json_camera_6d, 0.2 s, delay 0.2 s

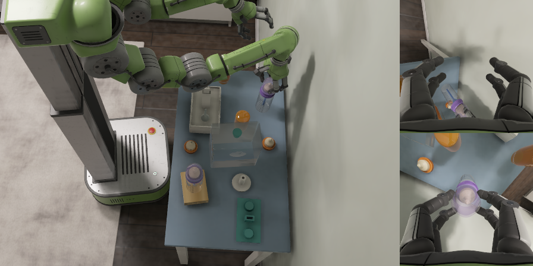R 265 -185 1434, -1 42 91, -45 -81 37, 38, tips 20 -28 145, 18 27 145, -18 26 145, -18 -27 145. L 234 -415 1517, 62 34 70, 78 -31 -54, 85, tips 19 51 146, 18 -50 147, -18 -50 147, -18 50 147. Base. Camera 1407, 1 -42 -91
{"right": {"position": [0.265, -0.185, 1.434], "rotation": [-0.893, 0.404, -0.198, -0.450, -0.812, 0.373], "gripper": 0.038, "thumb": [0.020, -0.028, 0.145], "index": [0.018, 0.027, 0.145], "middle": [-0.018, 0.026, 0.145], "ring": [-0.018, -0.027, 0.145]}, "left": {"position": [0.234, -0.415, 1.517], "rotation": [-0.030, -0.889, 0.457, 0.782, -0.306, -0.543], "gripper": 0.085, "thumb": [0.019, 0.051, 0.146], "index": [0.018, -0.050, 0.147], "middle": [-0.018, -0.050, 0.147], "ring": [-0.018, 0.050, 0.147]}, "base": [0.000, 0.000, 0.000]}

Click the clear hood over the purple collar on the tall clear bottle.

{"right": {"position": [0.263, -0.185, 1.437], "rotation": [-0.892, 0.388, -0.232, -0.450, -0.813, 0.370], "gripper": 0.023, "thumb": [0.018, 0.000, 0.134], "index": [0.018, -0.014, 0.126], "middle": [-0.018, -0.013, 0.127], "ring": [-0.018, 0.014, 0.126]}, "left": {"position": [0.234, -0.415, 1.517], "rotation": [-0.030, -0.889, 0.457, 0.782, -0.306, -0.543], "gripper": 0.085, "thumb": [0.019, 0.050, 0.146], "index": [0.018, -0.051, 0.146], "middle": [-0.018, -0.050, 0.147], "ring": [-0.018, 0.050, 0.147]}, "base": [0.000, 0.000, 0.000]}
